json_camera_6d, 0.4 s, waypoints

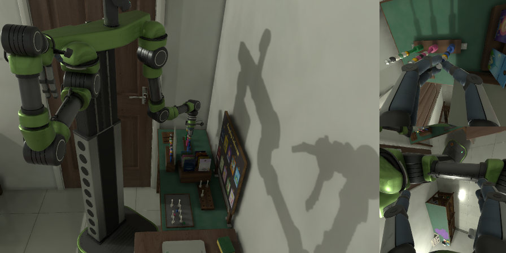R -435 -164 989, -7 50 86, 4 87 -50, 126, tips 0 -75 146, 12 74 147, -12 74 147. L 4 55 2186, -7 65 75, -8 75 -66, 0, tips 0 7 145, 12 -9 146, -12 -10 146. Base. Camera 2165, 9 -82 -56
{"right": {"position": [-0.435, -0.164, 0.989], "rotation": [0.997, 0.004, 0.078, 0.035, 0.865, -0.500], "gripper": 0.126, "thumb": [0.000, -0.075, 0.146], "index": [0.012, 0.074, 0.147], "middle": [-0.012, 0.074, 0.147]}, "left": {"position": [0.004, 0.055, 2.186], "rotation": [0.995, 0.104, 0.005, -0.076, 0.750, -0.657], "gripper": 0.000, "thumb": [0.000, 0.007, 0.145], "index": [0.012, -0.009, 0.146], "middle": [-0.012, -0.010, 0.146]}, "base": [0.000, 0.000, 0.000]}

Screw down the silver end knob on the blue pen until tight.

{"right": {"position": [-0.435, -0.165, 0.989], "rotation": [0.997, 0.004, 0.078, 0.036, 0.865, -0.500], "gripper": 0.126, "thumb": [0.000, -0.075, 0.146], "index": [0.012, 0.074, 0.147], "middle": [-0.012, 0.074, 0.147]}, "left": {"position": [0.000, 0.053, 2.188], "rotation": [0.416, 0.547, -0.727, -0.900, 0.360, -0.244], "gripper": 0.000, "thumb": [0.000, 0.001, 0.142], "index": [0.012, -0.005, 0.145], "middle": [-0.012, -0.004, 0.144]}, "base": [0.000, 0.000, 0.000]}
